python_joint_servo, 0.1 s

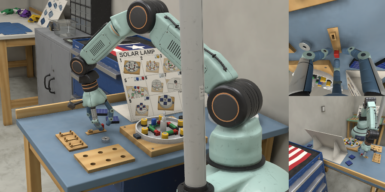R joints -13 44 80 -14 60 68, 516 81 28, -16 -22 -96, 70 -71 5, 32, tips 0 -24 147, 21 12 147, -20 12 146. Torso joints 256. Base. Camera -664 842 655, 73 -60 -34, -62 -78 4
arm.servo_j([-0.229, 0.773, 1.389, -0.245, 1.054, 1.178])
arm.gripper.move(0.032)
arm.move_thumb(0.000, -0.024, 0.147)
arm.move_index(0.021, 0.012, 0.147)
arm.move_middle(-0.020, 0.012, 0.146)
torso.move(0.256)
base.move(0.000, 0.000, 0.000)

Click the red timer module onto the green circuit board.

arm.servo_j([-0.229, 0.773, 1.390, -0.245, 1.053, 1.178])
arm.gripper.move(0.031)
arm.move_thumb(0.000, -0.021, 0.147)
arm.move_index(0.019, 0.011, 0.147)
arm.move_middle(-0.018, 0.011, 0.146)
